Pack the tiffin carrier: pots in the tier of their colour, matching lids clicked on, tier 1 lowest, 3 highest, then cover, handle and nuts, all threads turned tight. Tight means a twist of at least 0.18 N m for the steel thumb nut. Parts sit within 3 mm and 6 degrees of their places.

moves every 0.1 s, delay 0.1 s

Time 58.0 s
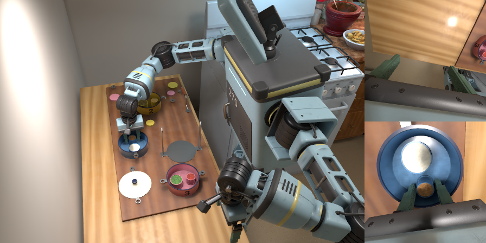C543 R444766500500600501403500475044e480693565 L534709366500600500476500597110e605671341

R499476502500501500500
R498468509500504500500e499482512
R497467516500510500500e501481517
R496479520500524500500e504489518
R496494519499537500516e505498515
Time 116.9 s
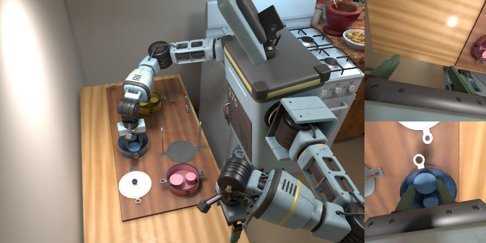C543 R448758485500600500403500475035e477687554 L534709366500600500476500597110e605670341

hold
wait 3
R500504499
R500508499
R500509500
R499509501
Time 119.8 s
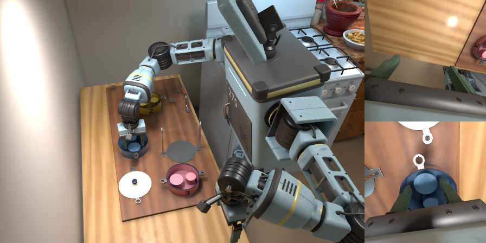C543 R448759485500600500403500475064e477688554 L534709366500600500476500597110e605670341

R500506500
R500508500
R500509499
R500507499
hold
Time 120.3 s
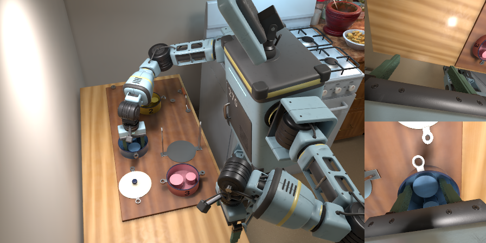C543 R448763485500600500403500475064e478690554 L534709366500600500476500597110e605670341

hold
R500500501500500500483
hold
hold
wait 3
R500498500
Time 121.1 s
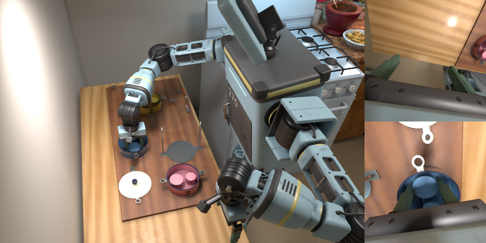C543 R448763485500600500403500475055e478690554 L534709366500600500476500597110e605670341

R500496500
R500496500
hold
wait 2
R499502499
R499504499
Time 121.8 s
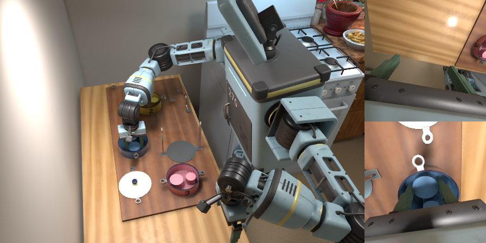C543 R448762485500600500403500475055e477689554 L534709366500600500476500597110e605670341

R500504499e499498499
R501502500500500500510e499497500
hold
R500500500
hold
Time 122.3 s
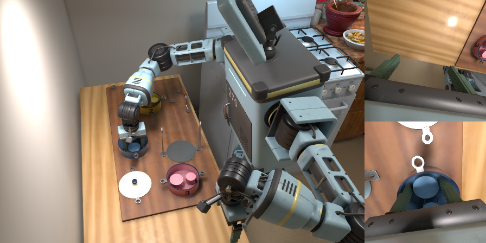C543 R447763485500600500403500475065e477689553 L534709366500600500476500597110e605671341

R500498500
R498490500
R496481501500503500500
R493482503500516500500
R490488504500530500500
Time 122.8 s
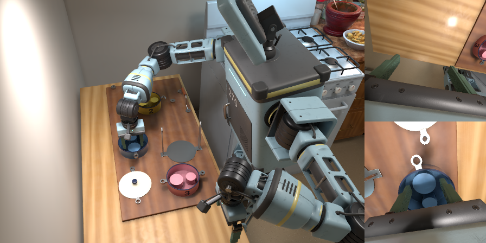C543 R445756485500600500400500491065e477686554 L534709366500600500476500597110e605671341

R490494503500538500500
R493496502500541500500e500498499
R495497502500543499500e500498499
R494496502500543500500e500499500
R495498501500542500500e500501500
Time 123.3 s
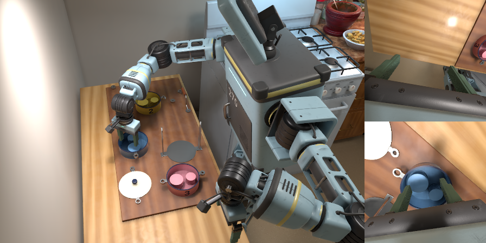C543 R442754487500600500419500558065e477686554 L534709366500600500476500597110e605670341

R495498502500542500500e500501500
R494497502500543500500
R494498502499543500460
R495498501499542500460
R495498502500542499460e500499499
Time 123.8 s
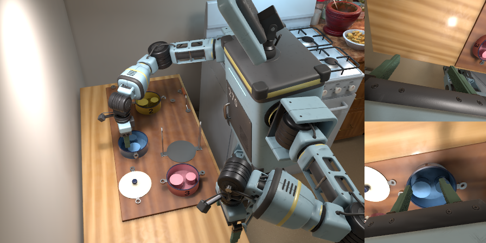C543 R439753488500600500493500600041e477687554 L534709366500600500476500597110e605671341

R495498502500542499473e500497498
R494498502500542500500e500499499
R494498502500542500500e500501499
R495499502500542500500e500502499
R495497501500543500500e500501499
